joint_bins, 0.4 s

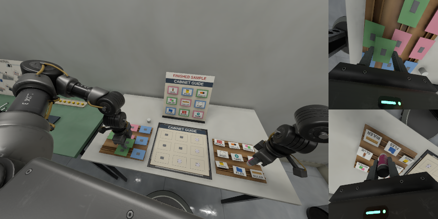R joints 104 50 -121 126 -68 -4 118, 412 -329 104, 0 0 -100, -71 70 0, 25. L joints 93 48 -120 134 -68 -17 90, 352 308 52, 0 0 -100, 99 13 0, 51. Torso joints 747. Base. Head 16 47. Camera 127 22 638, 66 19 -73, 28 -96 0

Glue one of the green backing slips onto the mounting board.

128 128 128 128 128 128 128 0 126 71 138 101 128 143 160 110 128 128 128 128 128 128
